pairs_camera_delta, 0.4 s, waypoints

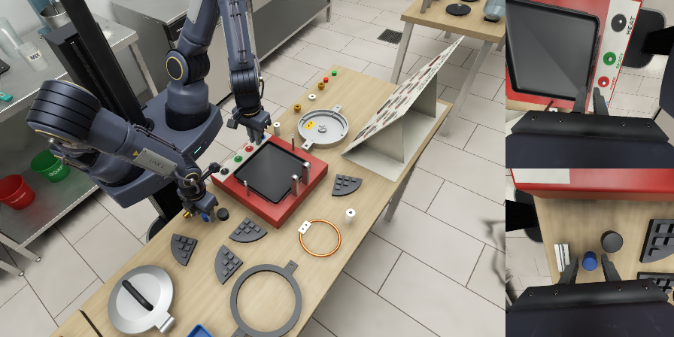R -145 141 974, 12 61 78, 81 39 -43, 43. L 9 -92 1017, 14 62 77, -79 -39 46, 12. Base. Camera 1692, -12 -61 -78

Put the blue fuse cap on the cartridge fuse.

R: position x=+0 y=+0 z=+1 rotation rx=-0.2 ry=+0.1 rz=+0.0 grip=-43 | L: position x=+69 y=-94 z=+46 rotation rx=-2.2 ry=-9.8 rz=-11.4 grip=+26
